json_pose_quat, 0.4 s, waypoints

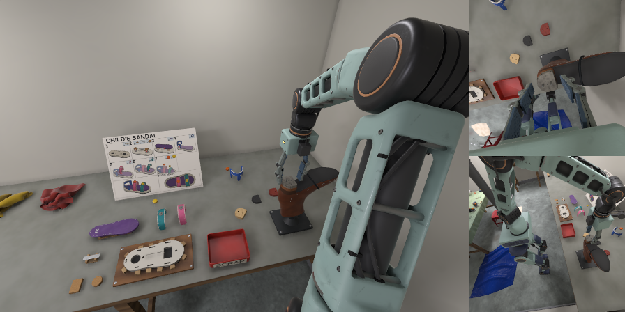R 485 -191 275, 0 1 -100, 0 -100 -1, 68. Base. Camera 4 116 782, 77 -17 -61, -22 -98 0
{"arm": {"position": [0.485, -0.191, 0.275], "rotation": [0.003, -1.000, 0.000, 0.001], "gripper": 0.068}, "base": [0.000, 0.000, 0.000]}

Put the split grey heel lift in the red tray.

{"arm": {"position": [0.486, -0.191, 0.265]}}
